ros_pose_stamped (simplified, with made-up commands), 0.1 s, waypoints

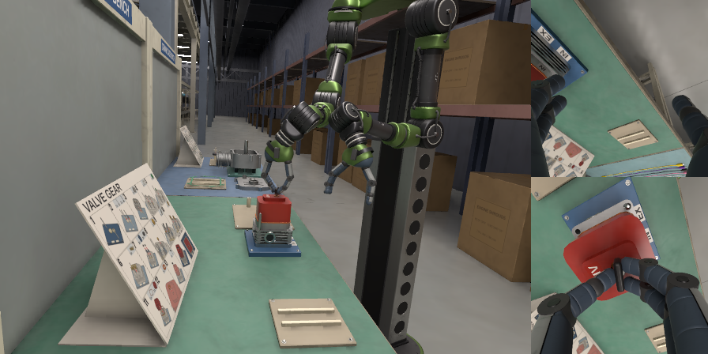R 552 123 191, -1 1 -100, -76 65 2, 3, tips 0 -11 145, 12 9 146, -12 10 146. L 396 277 200, 21 4 -98, -49 87 -7, 111, tips 0 65 146, 12 -63 147, -12 -63 147. Base. Camera 1092 1058 437, -46 -87 -19, -89 46 6
right_pose: {position: {x: 0.5522, y: 0.1232, z: 0.1907}, orientation: {x: 0.419, y: -0.908, z: -0.008, w: 0.002}}
right_gripper: {position: 0.0029}
right_thumb: {thumb_x: 0.0000, thumb_y: -0.0105, thumb_z: 0.1446}
right_index: {index_x: 0.0115, index_y: 0.0093, index_z: 0.1459}
right_middle: {middle_x: -0.0115, middle_y: 0.0097, middle_z: 0.1461}
left_pose: {position: {x: 0.3955, y: 0.2773, z: 0.2004}, orientation: {x: -0.254, y: 0.961, z: -0.009, w: 0.108}}
left_gripper: {position: 0.1112}
left_thumb: {thumb_x: 0.0000, thumb_y: 0.0651, thumb_z: 0.1456}
left_index: {index_x: 0.0115, index_y: -0.0629, index_z: 0.1471}
left_middle: {middle_x: -0.0115, middle_y: -0.0633, middle_z: 0.1468}
base: {forward: 0.0000, left: 0.0000, turn_left: 0.000}

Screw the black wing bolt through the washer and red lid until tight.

right_pose: {position: {x: 0.5526, y: 0.1223, z: 0.1894}, orientation: {x: 0.124, y: -0.992, z: 0.002, w: 0.003}}
right_gripper: {position: 0.0000}
right_thumb: {thumb_x: 0.0000, thumb_y: -0.0005, thumb_z: 0.1407}
right_index: {index_x: 0.0115, index_y: 0.0013, index_z: 0.1426}
right_middle: {middle_x: -0.0115, middle_y: 0.0010, middle_z: 0.1427}
left_pose: {position: {x: 0.3959, y: 0.2769, z: 0.2004}, orientation: {x: -0.250, y: 0.962, z: -0.008, w: 0.109}}
left_thumb: {thumb_x: 0.0000, thumb_y: 0.0646, thumb_z: 0.1456}
left_index: {index_x: 0.0115, index_y: -0.0623, index_z: 0.1470}
left_middle: {middle_x: -0.0115, middle_y: -0.0637, middle_z: 0.1468}
